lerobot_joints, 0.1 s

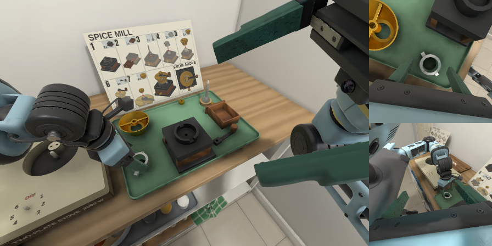R joints 98 11 -8 136 -80 101 11, 301 -54 351, 3 90 -43, 98 6 20, 110. L joints 122 49 -91 130 -97 72 30, 429 127 64, 20 -28 -94, -79 -61 1, 80. Torso joints 376. Base. Head -2 46. Camera 206 -3 419, 69 -2 -72, -4 -100 0
{"right_j1.pos": 97.7, "right_j2.pos": 10.8, "right_j3.pos": -7.8, "right_j4.pos": 135.8, "right_j5.pos": -79.7, "right_j6.pos": 101.0, "right_j7.pos": 11.0, "right_grip.pos": 100, "left_j1.pos": 122.1, "left_j2.pos": 49.0, "left_j3.pos": -90.6, "left_j4.pos": 130.3, "left_j5.pos": -97.3, "left_j6.pos": 72.4, "left_j7.pos": 30.3, "left_grip.pos": 73, "t1.pos": 375.8, "forward.pos": 0.0, "left.pos": 0.0, "turn_left.pos": 0.0, "pan.pos": -2.0, "tilt.pos": 46.1}

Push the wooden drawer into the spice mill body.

{"right_j1.pos": 97.7, "right_j2.pos": 10.8, "right_j3.pos": -7.7, "right_j4.pos": 135.8, "right_j5.pos": -79.7, "right_j6.pos": 101.0, "right_j7.pos": 10.9, "right_grip.pos": 100, "left_j1.pos": 121.4, "left_j2.pos": 48.1, "left_j3.pos": -92.8, "left_j4.pos": 129.9, "left_j5.pos": -99.7, "left_j6.pos": 70.8, "left_j7.pos": 31.1, "left_grip.pos": 73, "t1.pos": 375.7, "forward.pos": -0.1, "left.pos": -0.2, "turn_left.pos": 0.0, "pan.pos": -2.0, "tilt.pos": 46.0}
